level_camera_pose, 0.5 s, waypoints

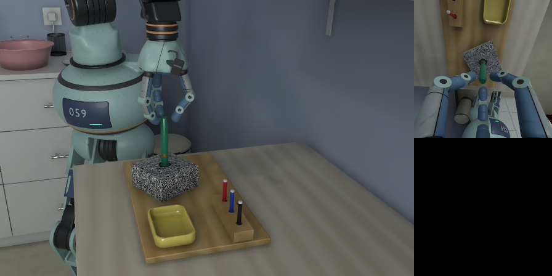R -80 273 785, 0 100 0, -99 0 14, 30, tips 0 -23 146, 20 12 146, -20 11 146. Base. Camera 446, 1 38 93, 100 -2 0
R480568446500600500401500514030t500500500i500500500m500500500 B500500500

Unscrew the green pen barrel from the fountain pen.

R480563446500600500415500552021t500504500i496498500m504498500
